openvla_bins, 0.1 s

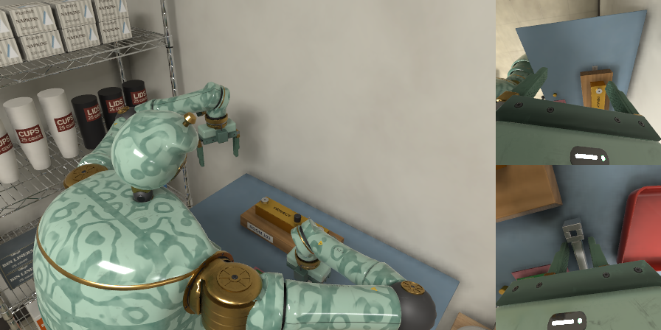R 170 342 1021, 10 78 62, 74 36 -57, 36. L -93 -25 1177, 1 83 56, 88 -27 38, 110. Base. Camera 1714, -1 -84 -55

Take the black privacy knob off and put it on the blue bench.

128 120 124 128 130 129 84 128 128 128 128 128 128 255 128 128 128
